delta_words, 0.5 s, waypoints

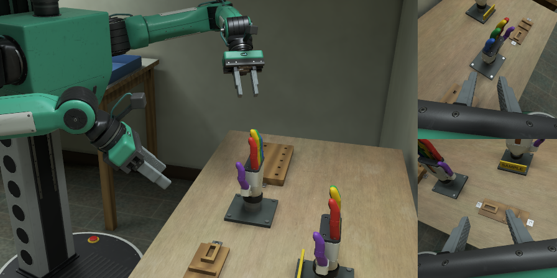R -94 424 815, 69 71 17, 23 0 -97, 58. L 109 371 1205, 11 71 -70, -99 1 -15, 34. Base. Camera 1431, 0 39 92, 100 -1 0

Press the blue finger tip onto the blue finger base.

done
